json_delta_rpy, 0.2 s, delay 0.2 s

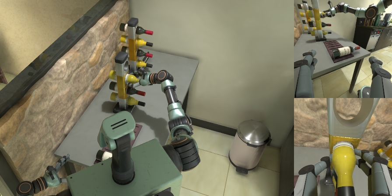R 772 -356 252, 75 53 -40, 63 -75 19, 42, tips 0 -29 145, 12 33 146, -12 27 146. L 442 107 134, 19 -96 -19, -98 -20 1, 126, tips 0 75 145, 12 -74 147, -12 -74 147. Base. Camera -384 153 1327, 63 -34 -70, -47 -88 0

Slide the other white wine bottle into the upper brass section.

{"right": {"grip": 0.41, "thumb": {"thumb_x": 0.0, "thumb_y": -3.9, "thumb_z": 0.3}, "index": {"index_x": 0.0, "index_y": 4.1, "index_z": 0.2}, "middle": {"middle_x": 0.0, "middle_y": 4.2, "middle_z": 0.4}}}
